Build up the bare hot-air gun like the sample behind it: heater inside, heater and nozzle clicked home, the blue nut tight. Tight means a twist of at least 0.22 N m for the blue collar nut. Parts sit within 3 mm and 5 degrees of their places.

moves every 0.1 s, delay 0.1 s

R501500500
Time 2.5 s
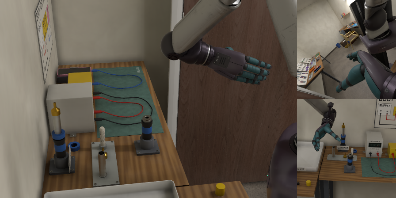C527 R573598505568536564567504426096t515488623i521606624m504606625r487607622l472604602e555519444

hold
Ri501500500r500489501l500498501
Ri502500500m501500500r500458494l502476507
Rm502500500r502436467l506446496
Rm502500500r503447447l507438468
Ri501500500r502475452l504460454
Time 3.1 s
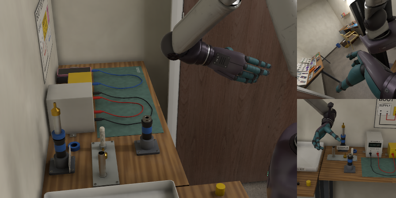C527 R573598505568536564567504426096t515488623i523605624m505606625r488552605l476565606e555519444

Rl502487464
hold
Rt500501500i500499500m500499500r500500498l501500494
R494503501503500503500t500512501i500485501m500488500
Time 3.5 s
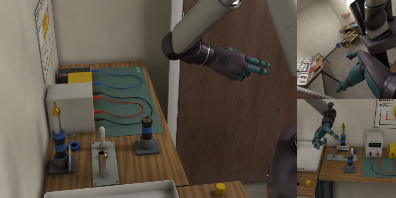C527 R573598505568536564567504426096t515488623i524605624m506606625r490540567l478539564e555519444

R481509502507501508500
R469515503512501514500t500515501i500487500m500488500
R463518503515502517500t500513500i500489500m500488500
R461520503517504520500t500514500i500488500m500488500
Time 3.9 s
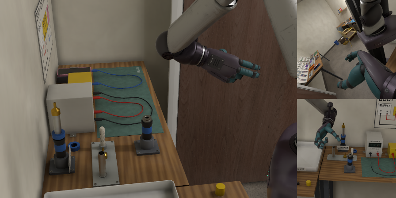C527 R565602506565537567565519427074t515502624i524590625m506593625r490540567l479539560e552520444

R460520503518506522500t500513500i500488500m500488500
R459520504519508524500t500512500i500488500m500488500
R458520504519509526500t500510500i500490500m500488500
R458520505520511529500t500508500i500495500m500489500
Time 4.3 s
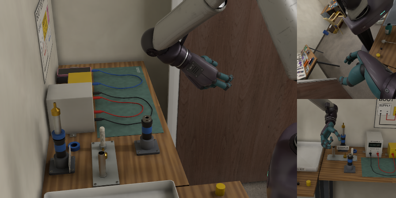C527 R550609508560537570550551430044t515518624i524575625m506578625r490540567l479539560e550522443

R458519505520514531500t500502500i500496500m500495500
R459519505519517532500t500502500m500497500
R459519505518519533500t500502499i500497499m500498499r500500499l500501499
R459519505517521535500t501512498i499494499m500493498r500500497l500500498
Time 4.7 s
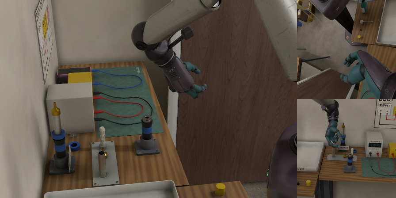C527 R535617510559542569513580441032t515522624i524569625m506570625r490540567l479539560e549522443

R458518505516524536500t500504499i500498499m500498499r500500499l500500499e500499496
R459517506514526537500t501509498i500496499m500496499r500501498l501500498e500500496
R459517507512527537500t499495501i501504501m500504501r500500501l501500501e499500497
R460517507509528538500e500500499
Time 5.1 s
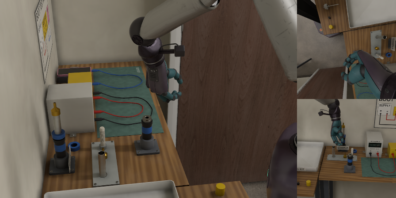C527 R519624511558554561462584462020t516531623i523565624m506566624r490540564l479539558e549523442

R460517507507529538500r500500502l500500501e499500501
R461517507505530538500t500497501
R461517507504530538500
R462518507502529538500
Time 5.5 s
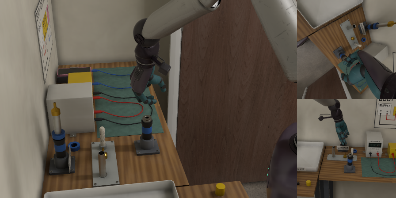C527 R504631513549574547419559491030t515525624i524569625m506570625r490540566l479539559e548523442

R463518507500528537500
R463518507499527536500
R464519507498526535500
R464520506497525534500
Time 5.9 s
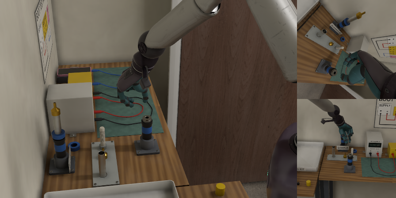C527 R489638515526591534405518523030t515524625i524569625m506570625r490540566l479539559e546526447

R464520506496523533500
R464521506495520531500
R464521506495518529500
R464520505495516526500
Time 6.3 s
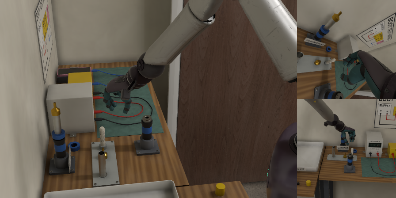C527 R474646517497596526414484549030t515524625i524569625m506570625r490540566l479539559e545532462

R466519504496514523500
R475514502497510517500
R486508501498506510500
R495502500500502505500
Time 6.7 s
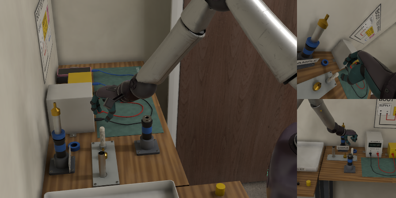C527 R462652519476594524430466563030t515524625i524569625m506570625r490540566l479539559e542541471

hold
hold
hold
hold
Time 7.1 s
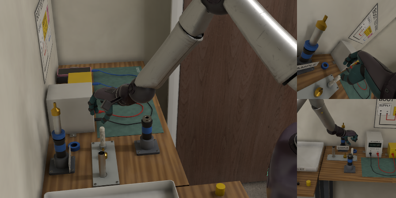C527 R461652519474593524432464564030t515524625i524569625m506570625r490540566l479539559e542542471

hold
R502499500
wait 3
R504511501
R506523502
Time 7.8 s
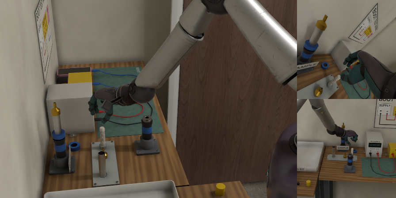C527 R461653519474593524432464564030t515524625i524569625m506570625r490540566l479539559e542542472

R507534502
R505536502
R503531501
R502523501
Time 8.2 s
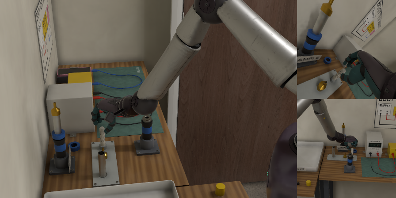C527 R463665519474593524432465564030t515524625i524569625m506570625r490540566l479539559e539551477

R501512500
hold
hold
Rt500506500i500495500m500496500
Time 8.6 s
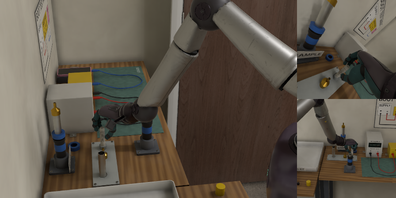C527 R463668520474593524432464564030t515524625i524569625m506570625r490540566l479539559e538553478

hold
Rt500506500i500494500m500496500
Rt500505500i500494500m500496500
Rt500504500i500494500m500496500
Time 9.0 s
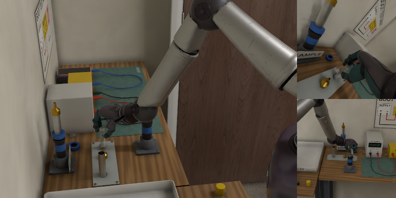C527 R463668520474593524432464564018t515531625i524563626m506565625r490540566l479539559e538553478

Rt500505500i500494500m500496500
Rt500503500i500494500m500496500
Rt500500499i499499499m500496500
Rt500503499i499497499m501500500
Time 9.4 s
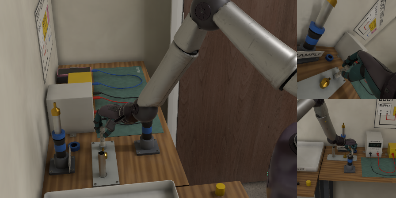C527 R463668520474593524432464564012t515532625i524558626m506561625r490540566l479539559e538553478

Rt501511497i499495498m500498499r500500499l500500499
Rt502519494i499491497m500495497r500500497l501500497
Rt503522492i498489496m499491496
Rr500500497
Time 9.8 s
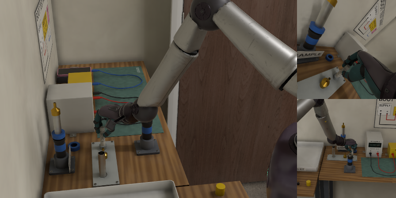C527 R463669519474593524432464564009t515535624i525558625m506561625r490540564l479539557e538553478

R501495500i497489496r500500497l501500497
R501489500t503519493m500491496
R501481500r500500497
R501476500r500500497l500500498
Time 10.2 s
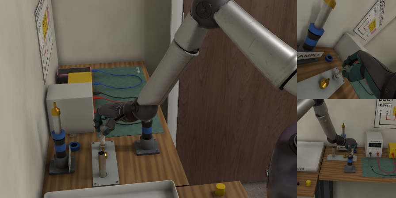C527 R463665520474593524432464564008t515536624i524557625m506561625r490540561l479539555e539551477

R501475499
R501477500e509484495
R501484500r500501498l500501499
hold
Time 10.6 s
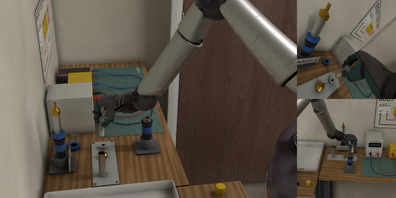C527 R463658520474593524432464564008t515536624i524557625m506561625r490540558l479539553e542545475

hold
Rr500501499l500501499
hold
R503498500
R511490500499500500500t503520493m500490496r499501499l500501499
R521480501
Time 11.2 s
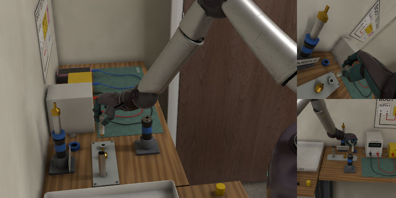C527 R463657519474593524432464564008t515536624i524557625m506561625r490541557l478541551e543544475

R532467502499500499500
R541460502499500498500
R546456502
R550457502498500498500
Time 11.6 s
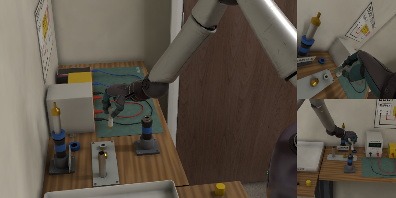C527 R474646520475594523431466564008t515536624i524557625m506560625r490542556l478542551e555531472

R554465503498500498500
R555476503498500498500
R547494502
R536507501499500498500
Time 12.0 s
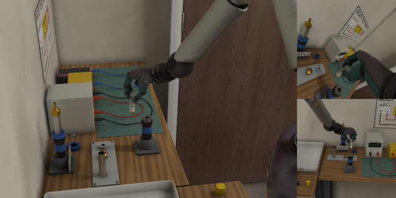C527 R493634520477595522430468565008t515536624i524557625m506560625r490542556l478542551e570521470

R521511501
hold
R504502500
hold
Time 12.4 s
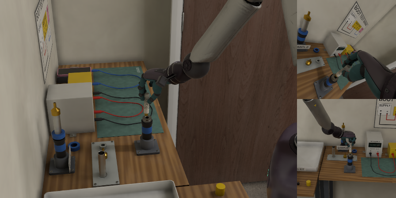C527 R500637521478595521430470565008t515536624i524557625m506560625r490542556l478542551e573521472

hold
hold
R500501500499500499500t502522492i497489496m499490495r500501500
R500503501498500498500t502523491i497488496
R500504501
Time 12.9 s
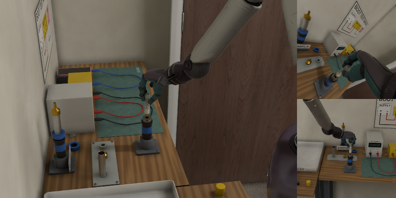C527 R500638521479596520430471565008t515536624i524557625m506560624r490542556l478542551e572521472

R501504501i498488495m500490495
R501504500
R501504500
hold
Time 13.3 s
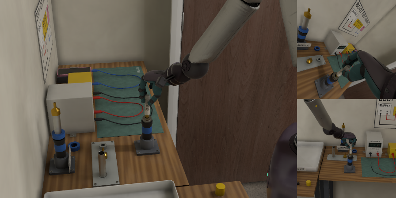C527 R500639521480596519429472565007t515536624i524556625m505560624r490543556l478542551e572522473

R501503499
hold
hold
R501497500
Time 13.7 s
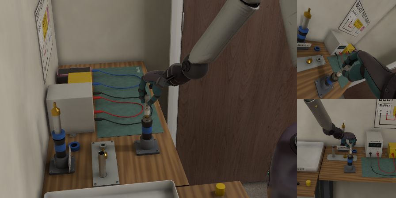C527 R500639521480596520429472565007t515536624i525556625m505560624r490543556l478542551e571522473

R501492500
R501492500
hold
hold
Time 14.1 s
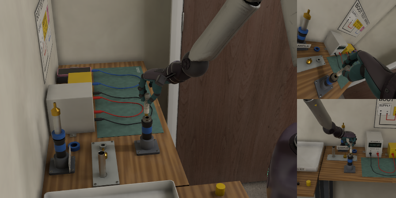C527 R500637521480596519429472565007t515536624i525556625m505560624r490543556l478542551e572521471

hold
R501501500498500499500
R501502499496500498500
R501503500496500498500
R501503500
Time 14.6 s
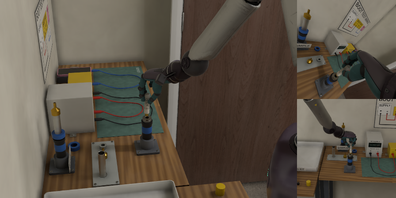C527 R500638521482597516429475566007t515536624i525556625m505560624r490543556l478542551e572521471

R501504500
R501505500
hold
hold
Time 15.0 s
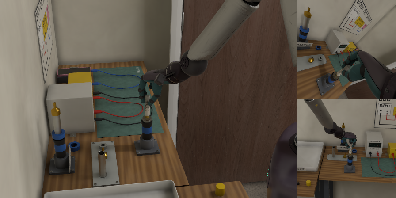C527 R500640521482597515429477566007t515536624i525556625m505560624r490543556l478542551e572522473

hold
R501503499t503525489i497488495m500488495
R501506499t503527488i496487495m500487495
R501509499t503528488
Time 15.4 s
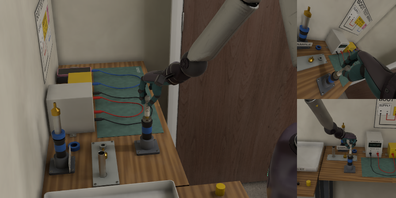C527 R500641521482597515429477566007t515536624i525556625m505560624r490543556l478542551e571523473

R501509499m500486494
R501509499i497486494
R501511499i497485494
R501511499
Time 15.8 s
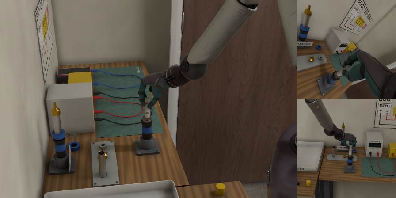C527 R500642521482597516429476566006t514537624i524557625m505561624r490543556l478542551e570524475

R502510500t504528487m500487494
hold
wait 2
R501504501t504525489i497486494m500487495
R501499501t503523490
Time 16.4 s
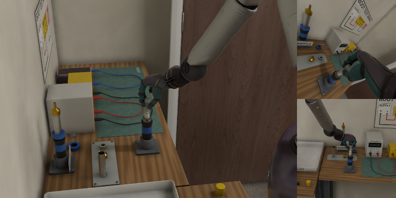C527 R500643521482597516429476566006t514538623i524557626m505562625r490543556l478542551e570524475

R501496501t503522491i497487495m500488495
R501494500t503521491i497488495
R501494500m500489495
Rt503520492m500489496
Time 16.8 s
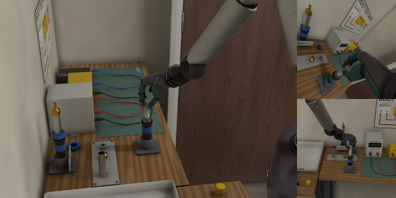C527 R500642521483597515429477566007t514538624i524557626m505562625r490543556l478542551e571523474

hold
Ri498489496m500490496
hold
Rt502516494i498492497m500492497
R501498500t500505498i499497499m500497499
R501500500t500499500i499501500m500501500
Rt500497500i500503500m500503500
R502499500t500500499i500501500m500501500
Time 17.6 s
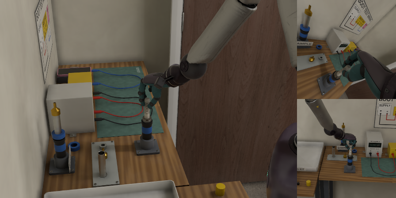C527 R500642521482597515429476566010t515535624i524558626m505562626r490543556l478542551e571523474

R502491500t500499500i500502500m500502500
R500482498500498501500t500491500i500511500m500509500r500499502l500499501
R492478488501497502500t500485500i499515499m501509500r500499504l501497503
R482484477502495502500t500487500i500512499l501498505
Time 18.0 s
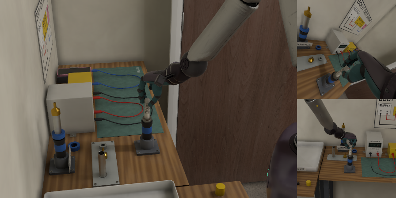C527 R500638521481597516428476565021t515530624i524565626m505568626r490542557l478541551e573520471

R472499467502494502500t500494500i500505499r500499506e484501491
R467514463502494502500i500499500l500500502e474510498
R466524461502495502500t501501500r500499504l500501503e467516502
R467527461502496502500r500499503
